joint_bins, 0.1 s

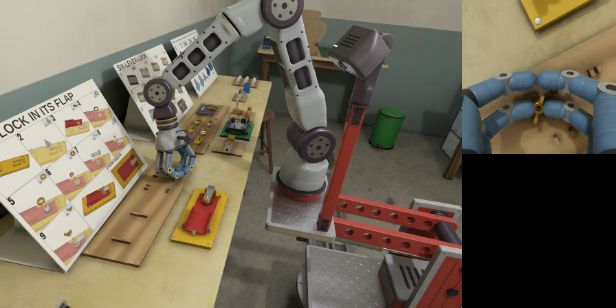R joints -23 19 115 15 58 -50, 693 214 21, -26 13 -96, 44 90 0, 0, tips 18 -10 129, 18 7 128, -18 11 130, -18 -13 130. Torso joints 245. Base. Camera 440 942 539, 12 -86 -49, -98 -19 8

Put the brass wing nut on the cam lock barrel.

120 124 131 127 129 127 0 128 128 128 128 128 128 128 128 128 128 128 128 128 128 128 128
